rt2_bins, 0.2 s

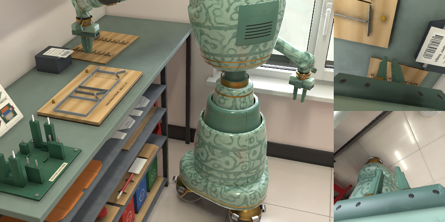R 2 -377 549, 1 1 -100, -87 -50 -1, 30. L 255 596 880, 1 0 -100, 66 75 1, 12. Base. Camera -1539 921 1652, 80 -31 -52, -37 -93 -2

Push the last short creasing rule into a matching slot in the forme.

0 128 128 128 128 128 128 185 161 117 130 128 128 127 228 128 128 128
